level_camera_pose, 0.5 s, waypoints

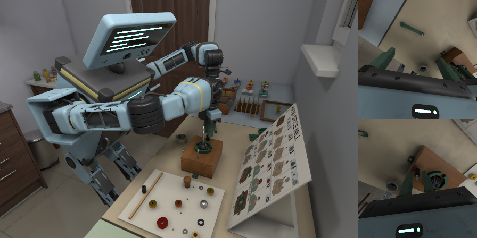R 116 466 733, 0 100 0, 37 0 -93, 25. L 151 395 923, 0 100 -1, 10 -1 -99, 110. Base. Camera 577, -1 48 88, 100 3 0
R529617433500600500537500407025 L538599481500600499510499401110 B500500500

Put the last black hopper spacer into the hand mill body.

R519592426500600500515500401031 L538599481500600500510500400110
